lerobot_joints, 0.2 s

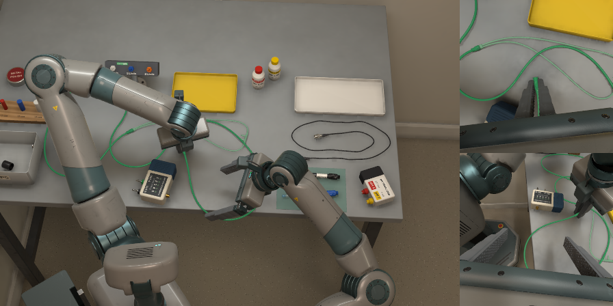R joints 93 1 -56 102 -62 85 -22, 352 187 96, -43 50 -76, 76 65 0, 128. L joints -5 127 25 138 114 -85 -51, 368 402 15, 8 28 -96, 96 -28 0, 9. Torso joints 353. Camera -59 -518 1634, 28 44 -85, 83 -55 -1
{"right_j1.pos": 93.1, "right_j2.pos": 1.5, "right_j3.pos": -56.4, "right_j4.pos": 101.6, "right_j5.pos": -62.0, "right_j6.pos": 84.6, "right_j7.pos": -22.3, "right_grip.pos": 100, "left_j1.pos": -4.7, "left_j2.pos": 127.3, "left_j3.pos": 24.9, "left_j4.pos": 137.6, "left_j5.pos": 114.4, "left_j6.pos": -84.6, "left_j7.pos": -51.3, "left_grip.pos": 7, "t1.pos": 353.2}

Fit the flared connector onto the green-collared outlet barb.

{"right_j1.pos": 93.1, "right_j2.pos": 1.5, "right_j3.pos": -56.4, "right_j4.pos": 101.6, "right_j5.pos": -62.0, "right_j6.pos": 84.6, "right_j7.pos": -22.3, "right_grip.pos": 100, "left_j1.pos": -4.5, "left_j2.pos": 127.4, "left_j3.pos": 24.4, "left_j4.pos": 136.5, "left_j5.pos": 114.9, "left_j6.pos": -85.2, "left_j7.pos": -50.7, "left_grip.pos": 0, "t1.pos": 353.1}
